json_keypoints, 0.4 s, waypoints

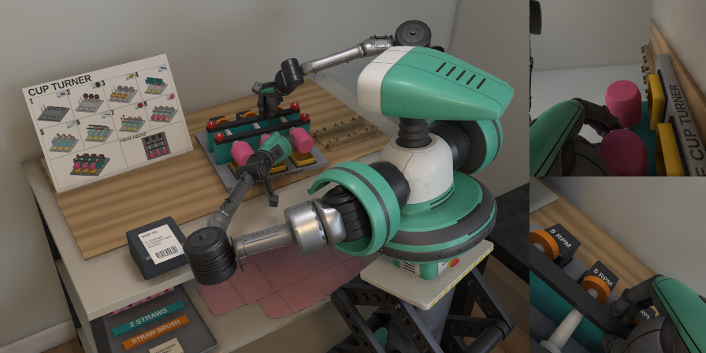R 631 -93 105, 1 -2 -100, 97 -24 2, 12, tips 19 37 122, 25 66 127, 7 64 128, -10 43 56, -22 42 51. L 509 4 92, 77 -45 -46, 32 89 -33, 49, tips 15 -14 124, 24 -78 125, 5 -79 125, -10 -43 56, -22 -42 51. Base. Camera -503 976 1064, 58 -54 -61, -68 -73 -1
{"right": {"points": [629.2, -90.4, 224.9, 615.1, -89.0, 104.7, 646.5, -96.6, 105.3], "thumb": [18.8, 37.4, 122.1], "index": [25.5, 65.7, 127.0], "middle": [6.9, 63.8, 127.6], "ring": [-10.4, 42.9, 55.8], "little": [-21.8, 41.7, 51.3]}, "left": {"points": [417.4, 57.6, 147.4, 520.5, 34.5, 80.8, 498.4, -27.0, 104.0], "thumb": [15.1, -14.1, 124.3], "index": [24.1, -78.3, 125.4], "middle": [5.4, -78.6, 124.6], "ring": [-10.2, -42.7, 56.0], "little": [-21.9, -41.6, 50.7]}, "base": [0.0, 0.0, 0.000]}

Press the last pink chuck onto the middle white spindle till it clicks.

{"right": {"points": [622.6, -88.3, 225.6, 614.2, -88.2, 105.5, 634.1, -93.0, 105.8], "thumb": [24.8, 84.0, 85.9], "index": [18.6, 31.2, 111.2], "middle": [4.4, 36.4, 113.2], "ring": [-10.6, 43.3, 55.5], "little": [-21.0, 40.8, 52.1]}, "left": {"points": [435.3, 57.4, 147.5, 534.8, 23.4, 83.2, 514.7, -25.0, 102.0], "thumb": [21.1, -69.2, 101.0], "index": [21.2, -47.7, 117.1], "middle": [5.0, -50.2, 114.5], "ring": [-10.6, -42.2, 55.8], "little": [-21.4, -41.7, 50.6]}, "base": [-0.1, 0.0, 0.000]}
